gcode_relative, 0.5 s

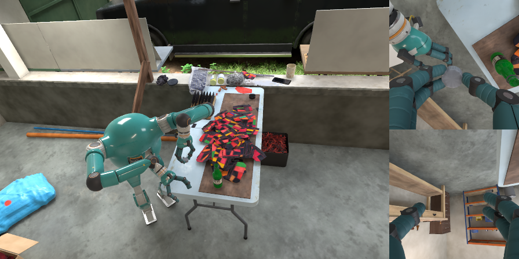R 578 117 152, 70 35 -62, -45 89 0, 85, tips 0 -52 146, 12 50 147, -12 50 147. L 499 197 306, 14 -15 -98, -16 97 -17, 20, tips 0 18 144, 12 -19 146, -12 -19 146. Base. Camera 1388 -74 1312, -70 27 -66, 45 89 -11

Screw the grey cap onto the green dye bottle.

T1 G91 G1 X0.0 Y0.0 Z0.0 A0.0 B0.0 C0.0 S85.7
T2 G91 G1 X0.0 Y0.0 Z0.0 A-0.2 B-0.1 C0.0 S4.9
M100 (base) -52.9 4.5 8.3
